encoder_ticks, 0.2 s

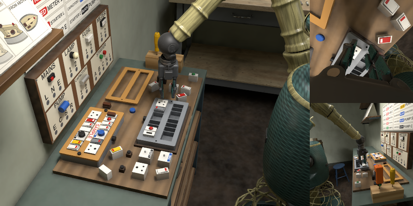R joints 156 14 21 118 -29 -46 108, 622 -130 106, 1 0 -100, -95 -31 -1, 34. Torso joints 466. Camera 329 1011 965, 23 -75 -62, -96 -29 -1
3823,2203,2289,3395,1721,1522,3272,34,466

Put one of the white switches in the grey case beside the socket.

3832,2276,2292,3425,1643,1499,3116,34,466
